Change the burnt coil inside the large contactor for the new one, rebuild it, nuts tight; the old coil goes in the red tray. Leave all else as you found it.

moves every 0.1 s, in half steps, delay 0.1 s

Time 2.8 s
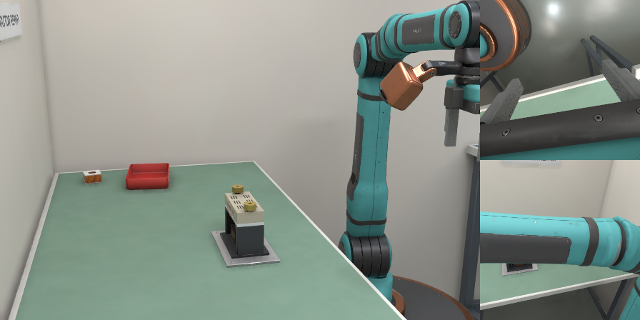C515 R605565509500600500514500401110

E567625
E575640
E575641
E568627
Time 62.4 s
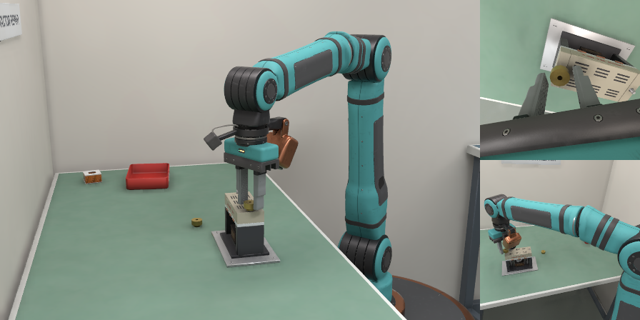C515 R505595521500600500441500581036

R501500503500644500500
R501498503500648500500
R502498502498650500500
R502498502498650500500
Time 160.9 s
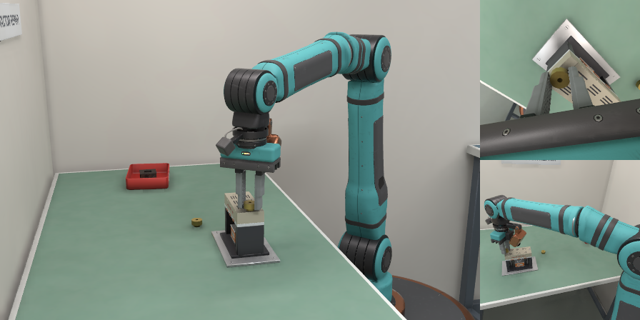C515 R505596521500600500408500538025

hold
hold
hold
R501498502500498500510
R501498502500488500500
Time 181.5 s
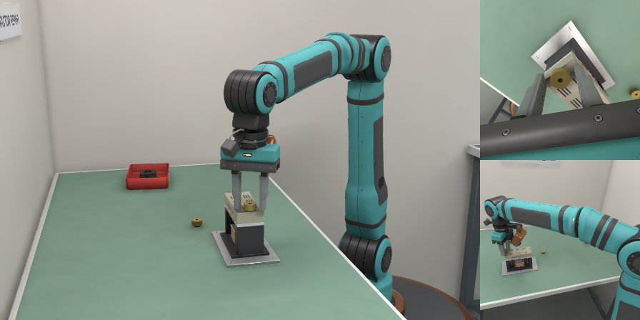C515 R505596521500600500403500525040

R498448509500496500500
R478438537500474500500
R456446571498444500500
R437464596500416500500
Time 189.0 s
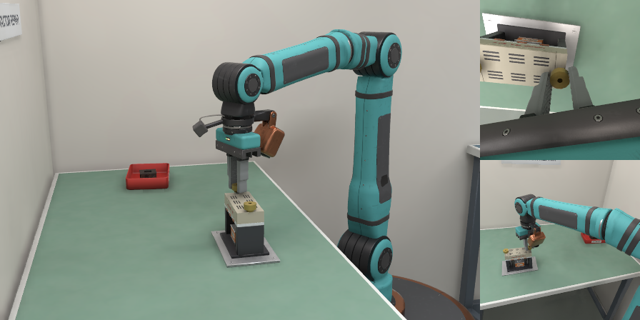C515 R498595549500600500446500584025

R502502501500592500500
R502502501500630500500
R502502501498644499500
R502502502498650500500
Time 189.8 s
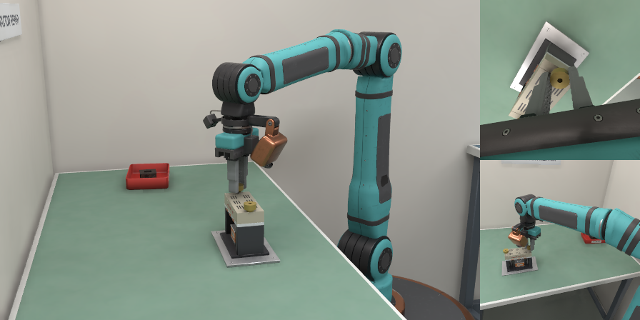C515 R498595549500600500567500574025

R501502501499654501500
R502502501500654500500
R501502503498654499500
R502502502498652500500
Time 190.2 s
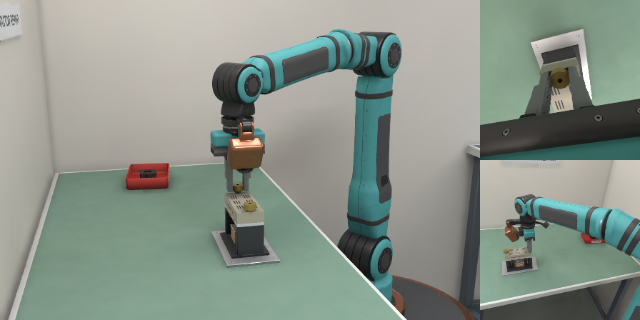C515 R498595549500600500600500500025

R502502502498652500500
R503502501500652500500
R501502502500652500500
R503502503500652500500
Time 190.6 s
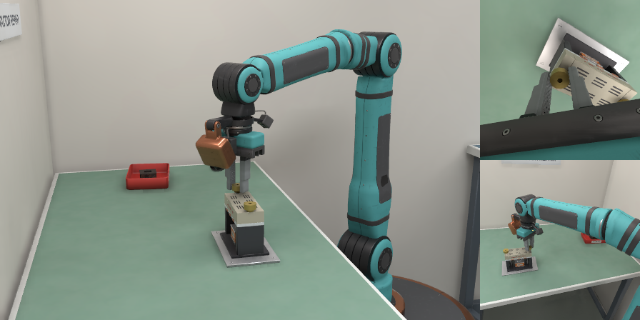C515 R498595549500600500567500426025

R503502502500652500500
R504502502498654499500
R502502502498654500500
R502502502498652500500
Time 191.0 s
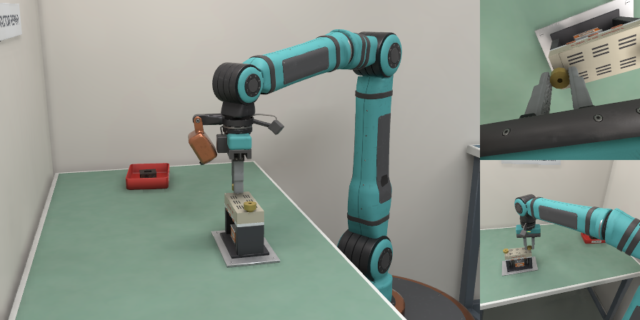C515 R498595549500600500491500400025

R502502502500652500500
R503502501499652498500
R503502500499652498500
R501502501499652499500
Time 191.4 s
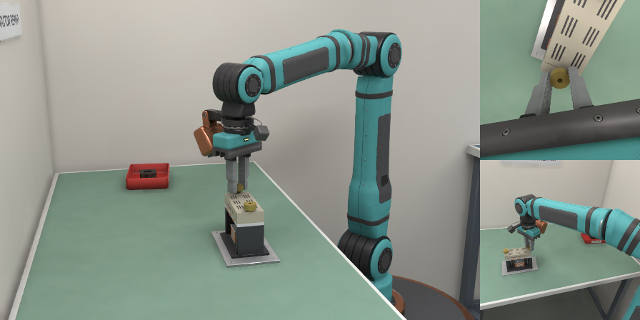C515 R498595549500600500420500440025

R502502501498652499500
R502502501498654499500
R502502502498646500500
R502502502500606500500
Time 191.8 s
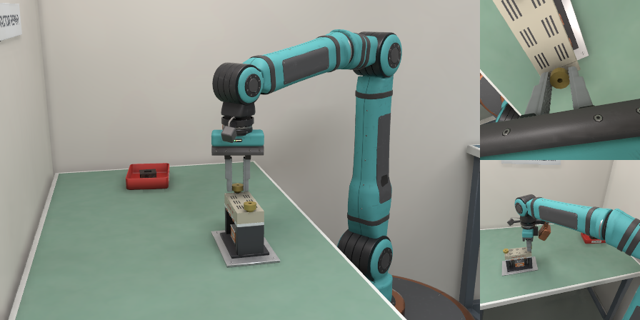C515 R498596549500600500402500519025

R502502501500562500500
hold
hold
hold
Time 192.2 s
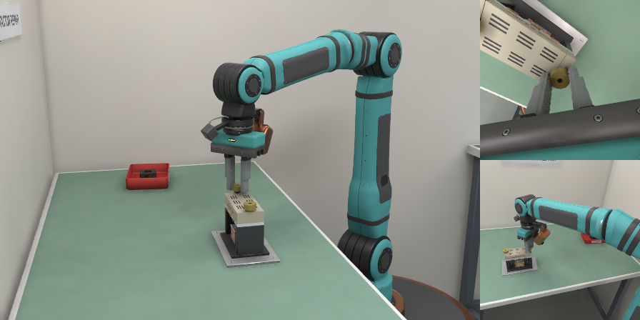C515 R498596549500600500415500553025

hold
hold
R501500502499498498510
R501500502500488500500
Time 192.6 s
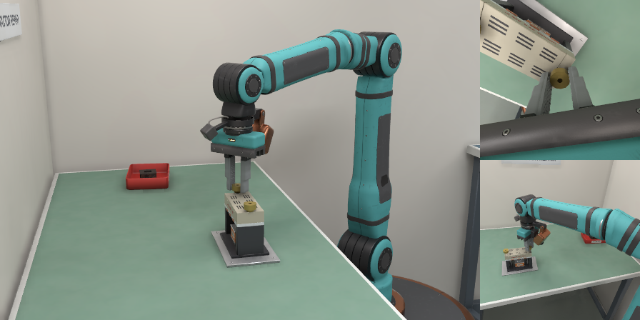C515 R498596549500600500415500553035

R501496502500450500500
R502494503500408500500
R504494503500374500500
R503496501500358500500
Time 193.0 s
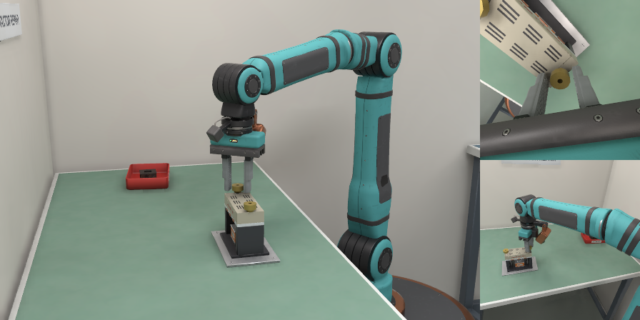C515 R498596549500600500401500516035

R502496502500352502500
R502498502500350502500
R501498502500350502500
R501498503500350500500
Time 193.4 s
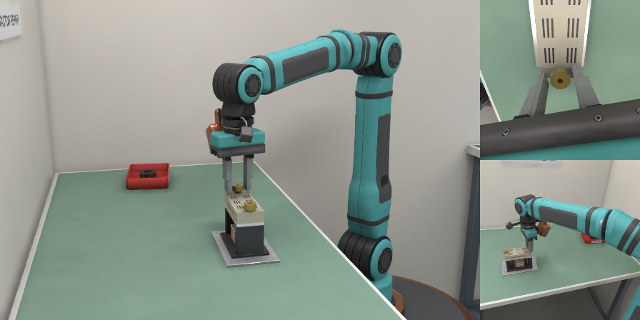C515 R499596549500600500421500439035

R500496503500350500500
R501496502500348500500
R501496502500348500500
R502498501500350500500
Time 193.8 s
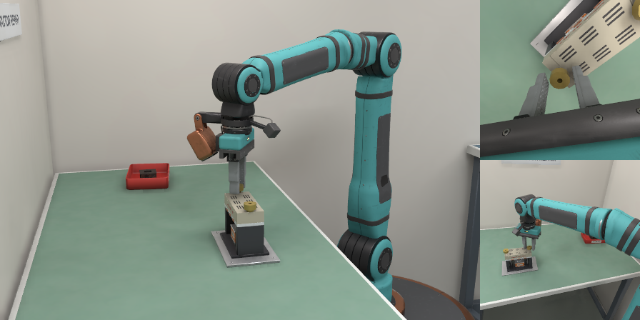C515 R498595549500600500492500400035

R502498502500350502500
R502498502500350502500
R503496503499350502500
R502498504500350500500
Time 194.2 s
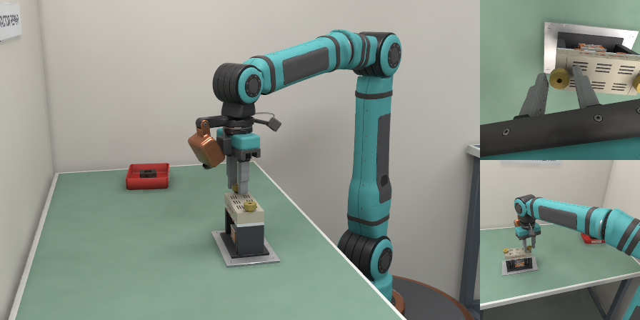C515 R499596549500600500568500427035

R500498503500350500500
R501498502500350500500
R501498502500350500500
R502496502500350500500
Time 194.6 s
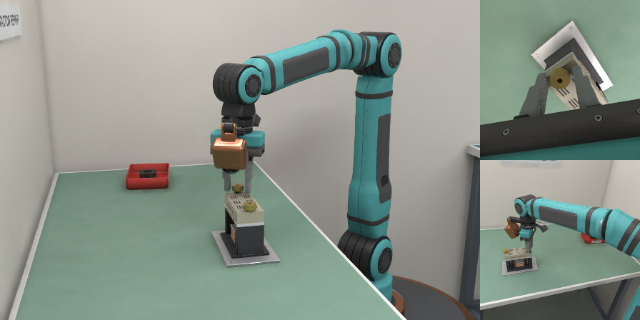C515 R498596549500600500600500500035

R502496502500348500500
R502496502500348500500
R501498503500350500500
R500498503500350500500
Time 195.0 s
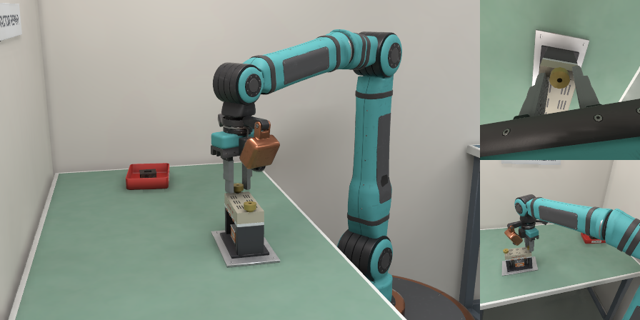C515 R499595549500600500567500574035

R501498501500350500500
R501498502501350502500
R503498501501350502500
R502498502500356502465
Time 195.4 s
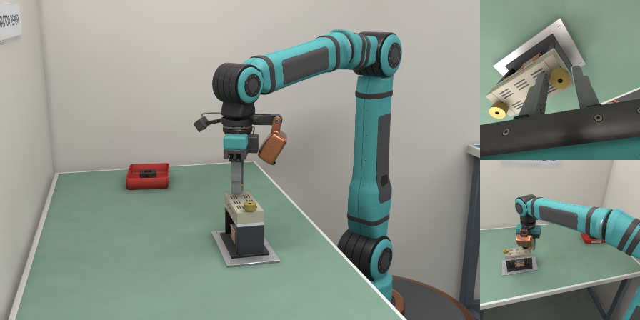C515 R498596549500600499491500600035

R502496502500394500500
R501496502500444500500
R502496501500518500500
R502498501500582500500
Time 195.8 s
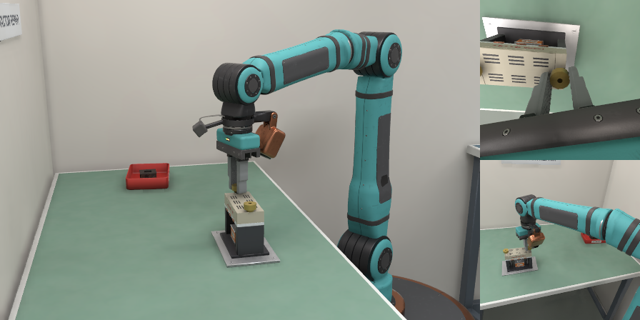C515 R498596549500600499452500588025

R502498501500624500500
R501498503500644500500
R502498502500648498500
R502498502500650498500
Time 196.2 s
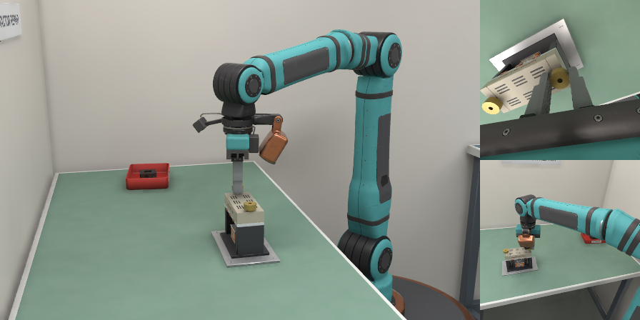C515 R498596549500600500521500598025

R502498502500650498500
R501498502499652498500
R501498502499652498500
R501498501499652499500
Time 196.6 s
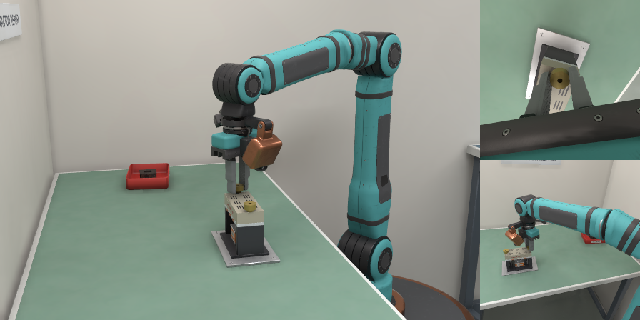C515 R498596549500600500587500550025

R502498501500652500500
R501498503500652500500
R502498502500652500500
R502498502498652500500
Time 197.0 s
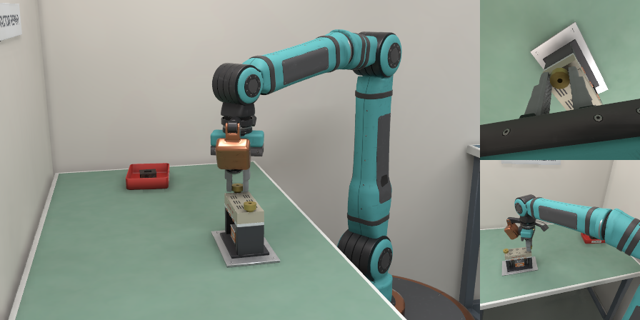C515 R498596549500600500595500469025

R503498501498650501500
R502498503500650500500
R503498503499650499500
R503498502498652499500
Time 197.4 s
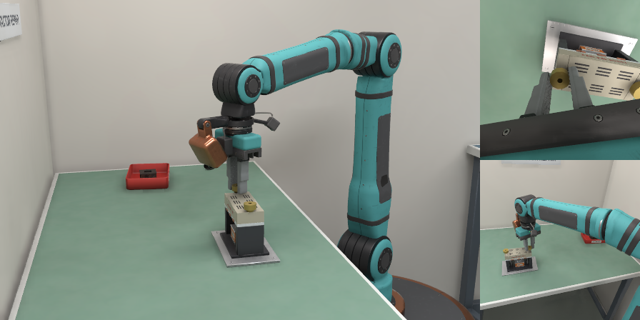C515 R498596549500600500541500409025

R504498502498652499500
R502496502498652500500
R502496502498652500500
R502498502498652500500
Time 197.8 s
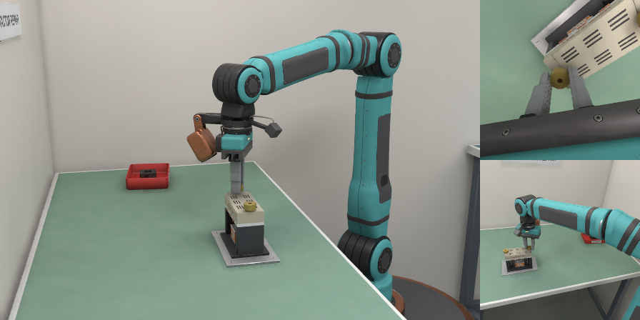C515 R498596549500600500460500408025

R503498501498652501500
R503498500499652498500
R501498501499652499500
R502496501498650499500
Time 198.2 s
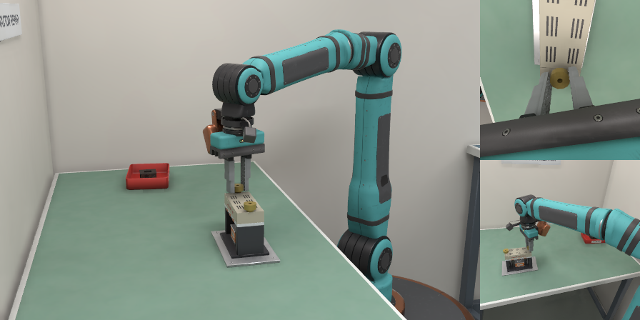C515 R498596549500600500405500468025

R502496501498650499500
R502496502498644500500
R502496502498606500500
hold
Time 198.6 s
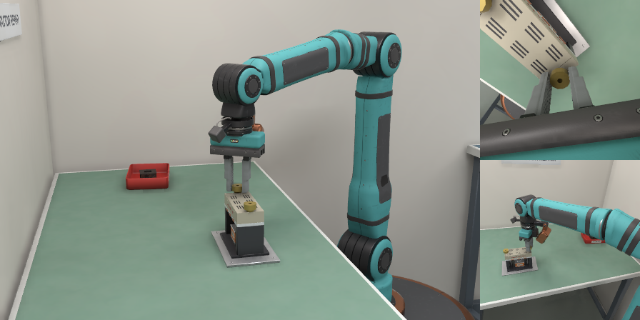C515 R498596549500600500410500544025

hold
R503496501500508500500
hold
hold
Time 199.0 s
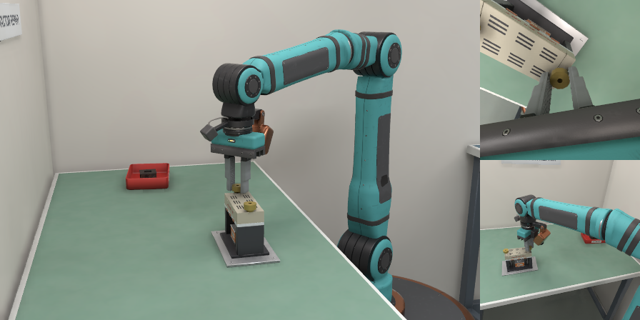C515 R498596549500600500415500553025

hold
R501496502500498500510
R501496502500488500500
R501498502500450500500
R501498502500406500500
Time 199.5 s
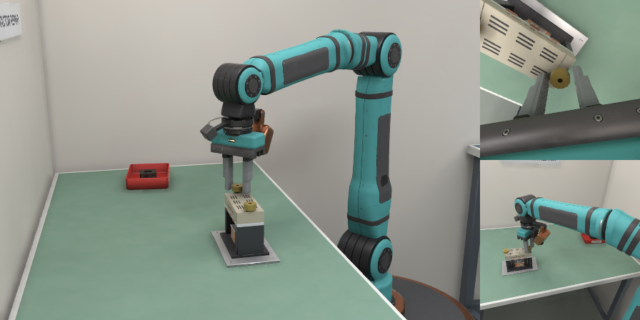C515 R498596549500600500414500550035

R502498504500372500500
R503498503500358500500
R502498502500352500500
R502498502500350502500
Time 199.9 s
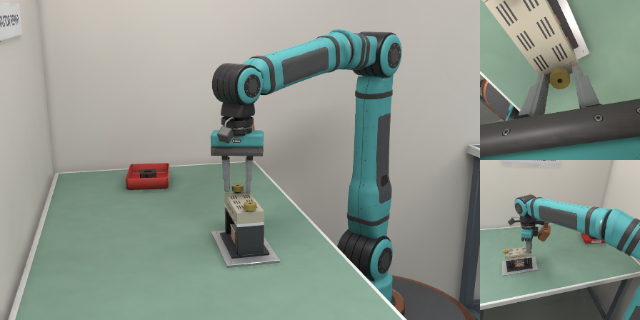C515 R499596549500600500401500486035

R501498502500350502500
R501496503499350502500
R502496501500350500500
R501496502500350500500
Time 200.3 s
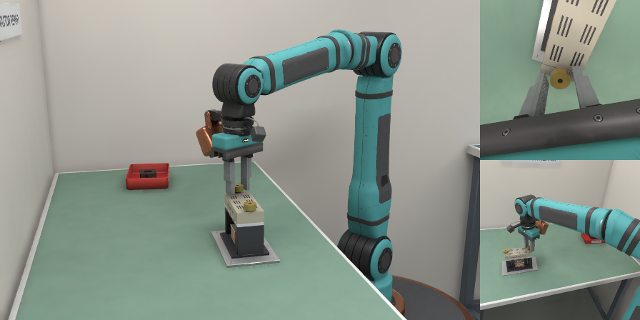C515 R498596549500600500443500418035

R501498502500350500500
R503498503500350500500
R502498504500350502500
R502498502500350502500
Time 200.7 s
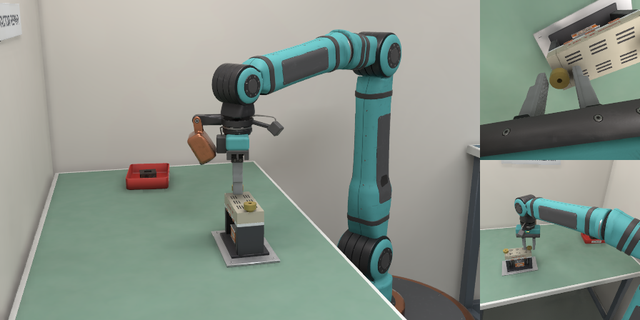C515 R498596549500600500522500403035

R501496503499350502500
R502496501500350500500
R501498501500348500500
R501498502500348500500
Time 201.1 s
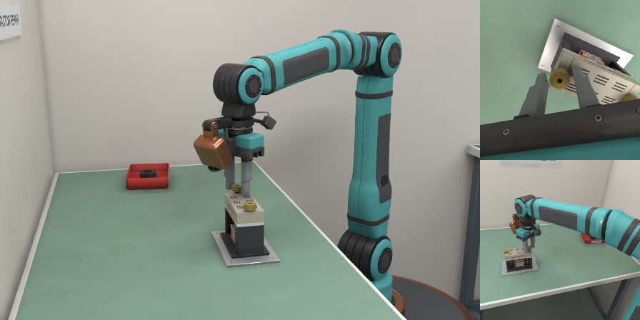C515 R499596549500600500587501451035

R502498504500350500500
R501496504500350500500
R502496502500350500500
R502498502500350500500
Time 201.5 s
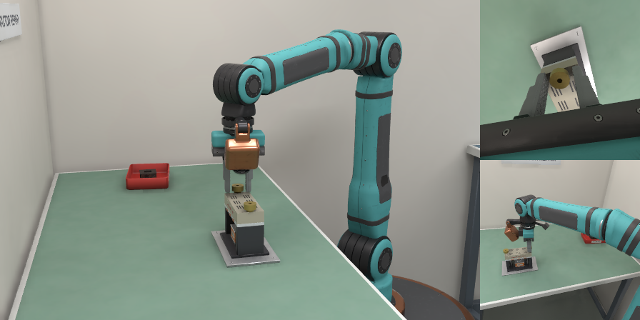C515 R499596549500600500595500531035

R502498501500350500500
R502498501500350500500
R501498501500350500500
R501498502501350502500
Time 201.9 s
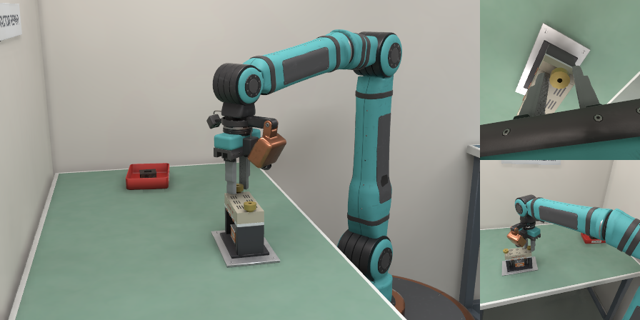C515 R499596549500600499541501591035

R501498504501350502500
R502496502500356502465
R502496502500394500500
R501496502500444500500
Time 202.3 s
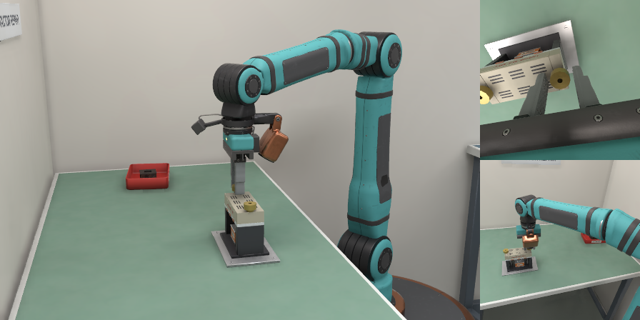C515 R499596549500600499463501593026

R502498501500518500500
R502498501500580500500
R502498501500624500500
R501498503500644500500
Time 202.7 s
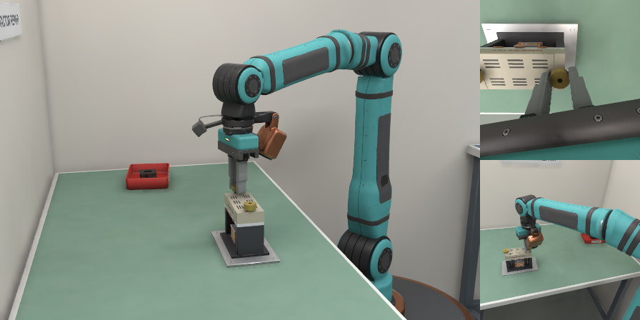C515 R498596549500600500471500596025

R502498502500650498500
R502498502500650498500
R502498502500650498500
R501498502500652500500
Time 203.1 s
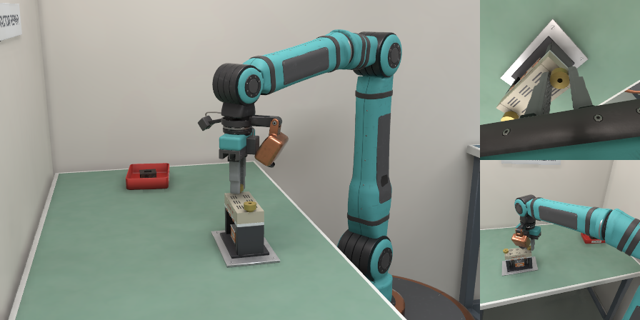C515 R498596549500600500550500586025

R501498502500652500500
R501498501500652500500
R502498501500652500500
R501498503500652500500
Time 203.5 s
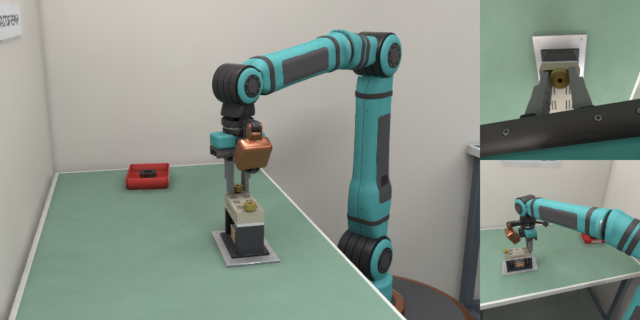C515 R498596549500600500598500521025

R502498502498652500500
R502498502498650500500
R503498501498650501500
R502498503500650500500
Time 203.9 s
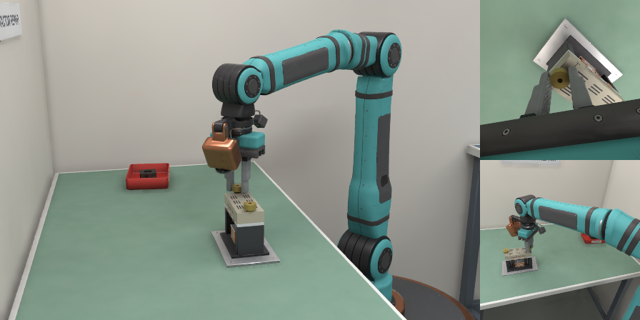C515 R498596549500600500581500441025

R503498503500652500500
R503498502498652499500
R504498502498652499500
R502498502498652500500
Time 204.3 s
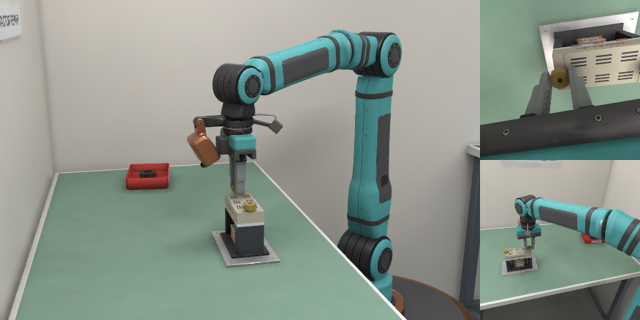C515 R498596549500600500511500401025

R502498502500652498500
R502498502500652498500
R503498501499652498500
R503498500500650500500
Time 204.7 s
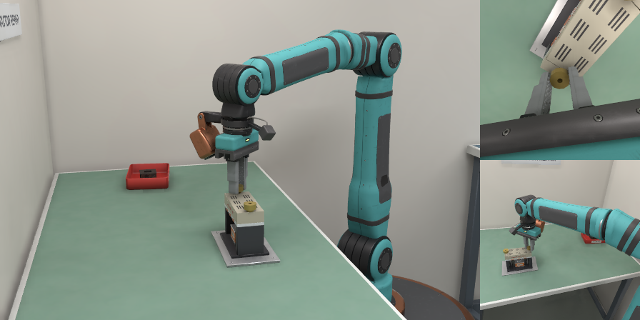C515 R498596549500600500433500425025

R501498501500650500500
R502498501498652499500
R502498501498652499500
R502498502498644500500
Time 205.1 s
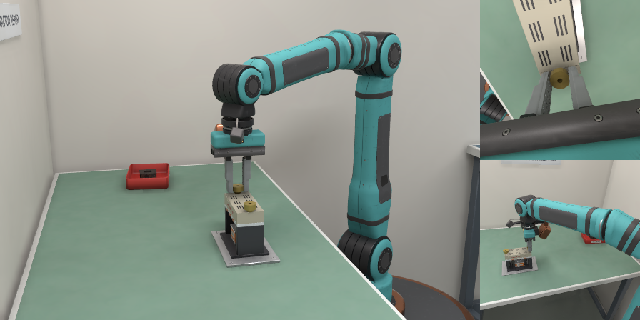C515 R498596549500600500400500499025

R502498502498604500500
R502498501500560500500
hold
hold
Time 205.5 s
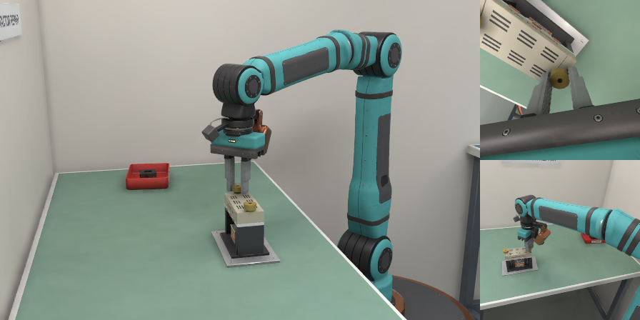C515 R498596549500600500414500551025

hold
hold
hold
R501498502500498500511
R501498502500490500500
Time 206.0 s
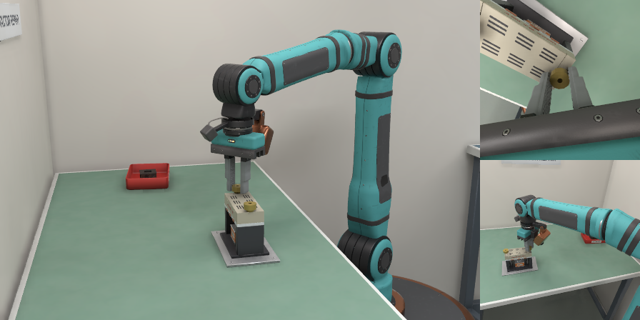C515 R498596549500600500415500553025

R501498502500450500500
R501496502500408500500
R502496504500374500500
R503496503500358500500
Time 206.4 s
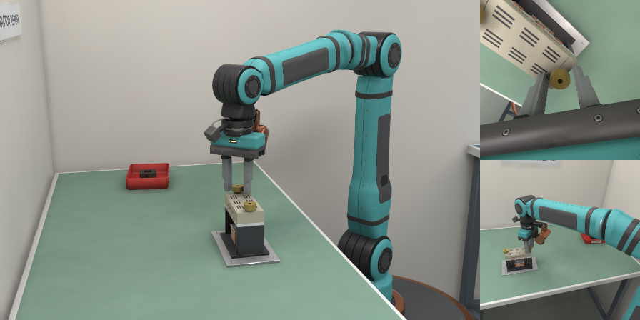C515 R498596549500600500403500526036

R502498502500352500500
R502498502500350502500
R501498502500350502500
R501496503499350502500
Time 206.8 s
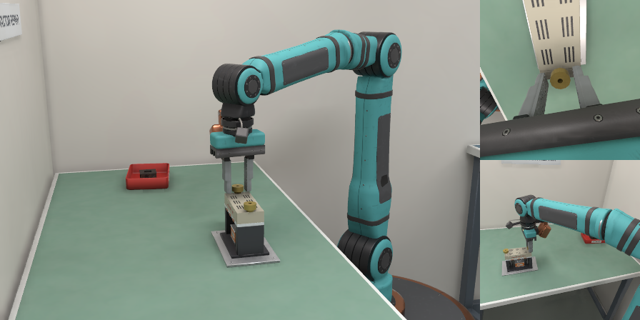C515 R498596549500600500415500448036

R502496501500350500500
R501498502500348500500
R501498502500348500500
R503498503500350500500
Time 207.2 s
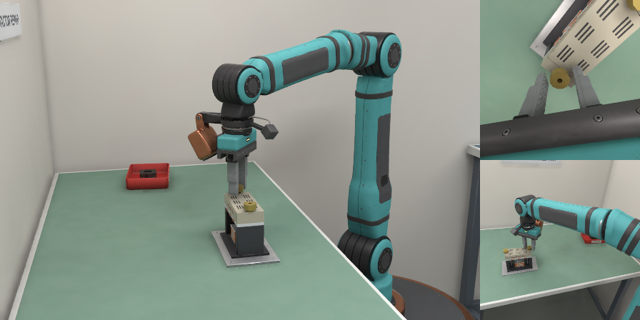C515 R498596549500600500481500402036

R502496504500350502500
R502496502500350502500
R501496503499350502500
R502498501500350500500
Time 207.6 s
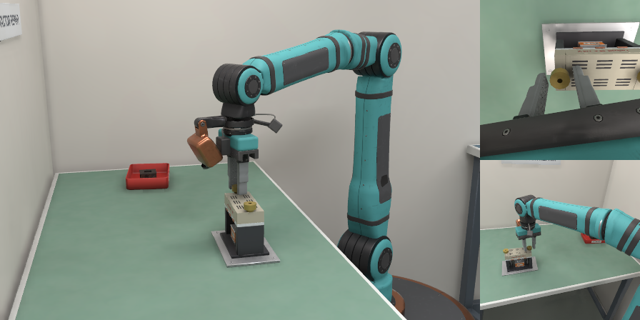C515 R499596549500600500560500420036

R501498501500350500500
R501498502500350500500
R502498504500350500500
R503498504500350500500
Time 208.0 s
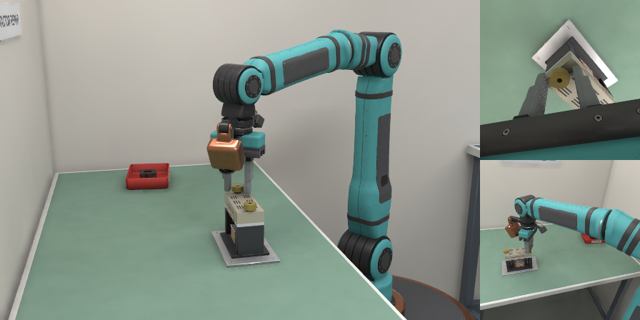C515 R498596549500600500599500490036

R502498502500348500500
R502498502500348500500
R501498503500350500500
R500496503500350500500
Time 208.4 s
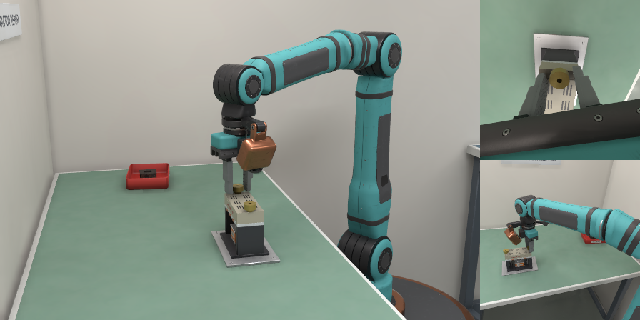C515 R499596549500600500574500567036

R501496501500350500500
R501496502501350502500
R503498501501350502500
R502498502500356502465
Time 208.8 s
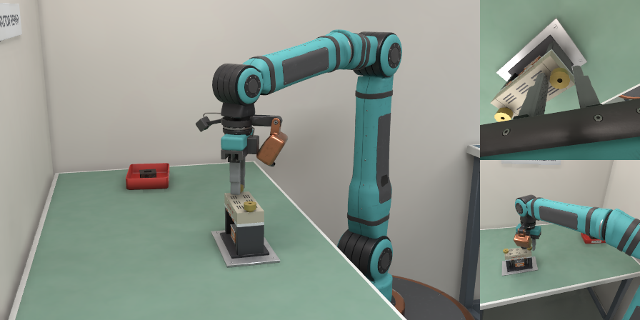C515 R498596549500600500501500600036

R502498502500394500500
R501498502500444500500
R502498501500518500500
R502498501500582500500
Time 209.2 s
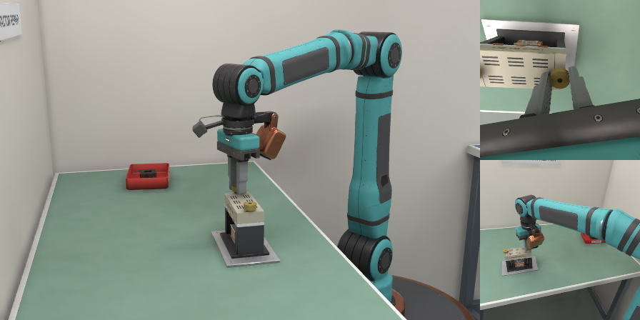C515 R499596549500600499450500586025

R502498501500624500500
R501498503500644500500
R502498502500648498500
R502498502500650498500
